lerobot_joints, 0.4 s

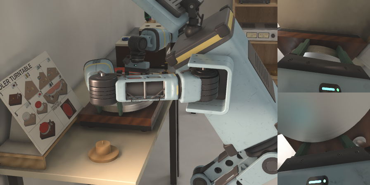R joints 108 63 -78 122 89 -83 -21, 442 -252 95, 3 18 -98, 98 -18 -1, 91. L joints 125 24 -97 99 96 -74 155, 491 31 93, -4 -19 -98, 99 -16 -1, 90. Torso joints 331. Base. Camera -40 1573 856, 23 -89 -39, -97 -23 -5
{"right_j1.pos": 108.3, "right_j2.pos": 62.9, "right_j3.pos": -77.9, "right_j4.pos": 122.3, "right_j5.pos": 88.6, "right_j6.pos": -83.5, "right_j7.pos": -21.2, "right_grip.pos": 83, "left_j1.pos": 124.5, "left_j2.pos": 23.6, "left_j3.pos": -97.3, "left_j4.pos": 99.3, "left_j5.pos": 96.2, "left_j6.pos": -73.6, "left_j7.pos": 155.3, "left_grip.pos": 82, "t1.pos": 331.1, "forward.pos": 0.0, "left.pos": 0.0, "turn_left.pos": 0.0}

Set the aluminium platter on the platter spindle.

{"right_j1.pos": 107.1, "right_j2.pos": 64.5, "right_j3.pos": -77.5, "right_j4.pos": 122.6, "right_j5.pos": 88.8, "right_j6.pos": -81.5, "right_j7.pos": -22.8, "right_grip.pos": 82, "left_j1.pos": 123.6, "left_j2.pos": 25.0, "left_j3.pos": -96.9, "left_j4.pos": 100.0, "left_j5.pos": 95.7, "left_j6.pos": -72.2, "left_j7.pos": 155.3, "left_grip.pos": 82, "t1.pos": 331.3, "forward.pos": 0.0, "left.pos": 0.0, "turn_left.pos": 0.0}
